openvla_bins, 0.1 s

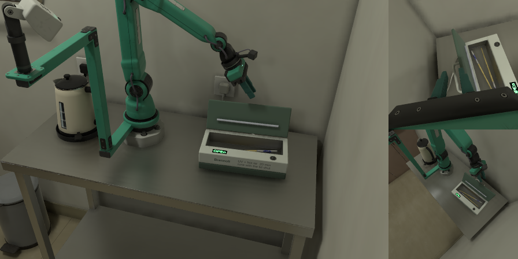R 204 -133 1338, 56 72 41, -21 59 -78, 26. Camera 852, 1 -83 -56

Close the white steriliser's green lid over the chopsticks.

128 128 128 128 128 128 61
